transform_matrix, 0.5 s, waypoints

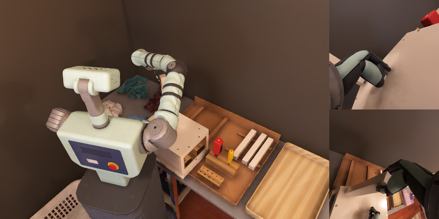R 525 -72 483, -4 -10 -99, 53 -84 7, 27, tips 9 19 104, 16 58 105, 2 59 105. L 379 -152 245, 35 -24 -91, -75 50 -42, 0, tips 18 -37 67, 19 -41 105, 5 -37 62. Base. Camera -584 -503 1373, 67 27 -69, 29 -95 -9
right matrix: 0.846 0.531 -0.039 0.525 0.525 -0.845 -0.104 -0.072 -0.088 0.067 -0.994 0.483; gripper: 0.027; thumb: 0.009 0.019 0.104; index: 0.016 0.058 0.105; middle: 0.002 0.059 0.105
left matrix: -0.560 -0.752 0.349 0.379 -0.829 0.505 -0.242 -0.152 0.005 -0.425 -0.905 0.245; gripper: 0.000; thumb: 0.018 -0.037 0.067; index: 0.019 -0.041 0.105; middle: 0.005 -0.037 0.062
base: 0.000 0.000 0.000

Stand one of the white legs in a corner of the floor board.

right matrix: 0.848 0.529 -0.042 0.526 0.523 -0.847 -0.100 -0.076 -0.088 0.063 -0.994 0.488; gripper: 0.012; thumb: 0.016 0.057 0.087; index: 0.017 0.033 0.095; middle: 0.003 0.045 0.100
left matrix: -0.562 -0.755 0.338 0.378 -0.827 0.513 -0.228 -0.155 -0.001 -0.408 -0.913 0.233; index: 0.019 -0.025 0.097; middle: 0.004 -0.036 0.062
